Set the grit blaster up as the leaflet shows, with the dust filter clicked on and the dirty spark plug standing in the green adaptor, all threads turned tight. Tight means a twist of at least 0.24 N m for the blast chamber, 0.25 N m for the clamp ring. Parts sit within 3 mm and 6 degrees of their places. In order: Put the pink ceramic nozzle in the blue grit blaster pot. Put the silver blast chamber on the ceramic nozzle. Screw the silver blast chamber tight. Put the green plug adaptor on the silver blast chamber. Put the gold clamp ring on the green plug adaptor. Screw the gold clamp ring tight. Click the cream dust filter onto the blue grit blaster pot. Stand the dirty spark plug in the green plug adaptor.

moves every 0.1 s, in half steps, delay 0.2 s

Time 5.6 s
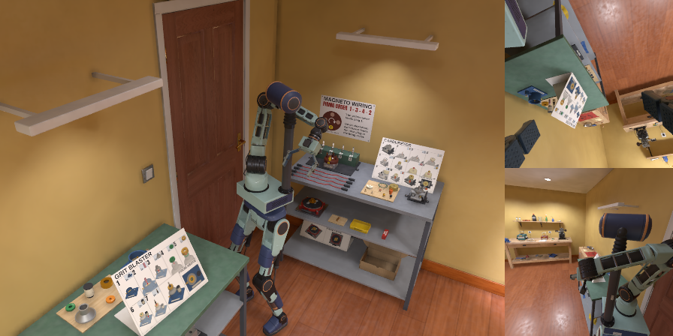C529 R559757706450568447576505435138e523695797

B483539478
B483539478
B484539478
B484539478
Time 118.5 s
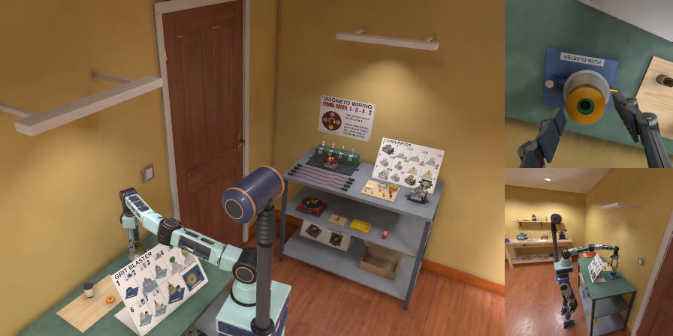C529 R357832655498600501503501400072e418764590

R496486469501464494500
R495492465501464494500
R494498466503462493500
R495502467503464493500
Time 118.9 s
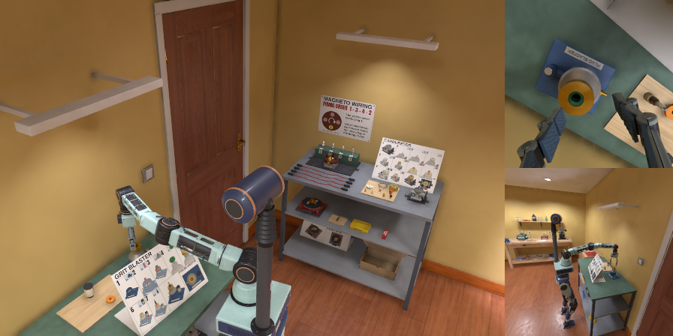C529 R357828650501600502531501405072e417761585

R492506467503464493500e491506465
R490506468504464495500e489508462
R488506467504464495500
R486506468504462495500
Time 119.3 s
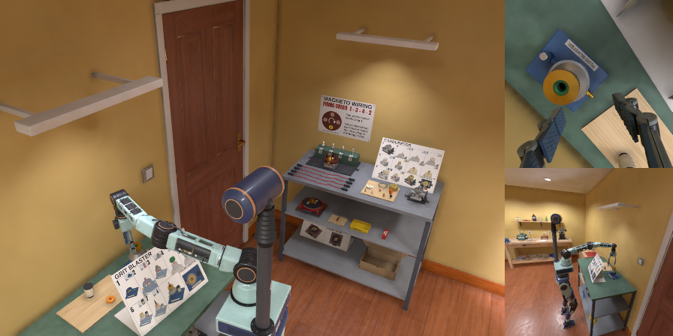C529 R355828643504600504557501418072e415760578

R484508470504462495500
R484508470505464497500
R483508471505464497500
R481508472505462497500
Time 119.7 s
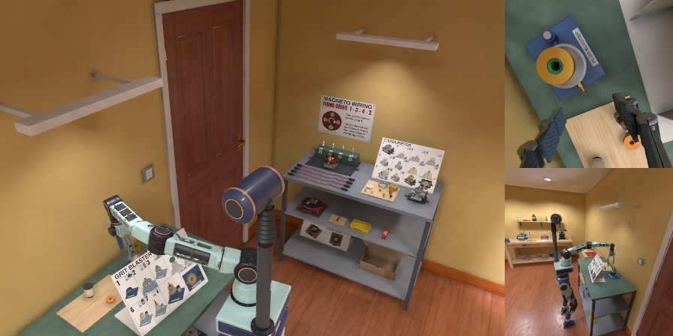C529 R352829636506599509578501438072e413761570

R481510472505462497500
R482508474506464498500
R482508474506464498494e495506465
R479508473506464498500e496508466
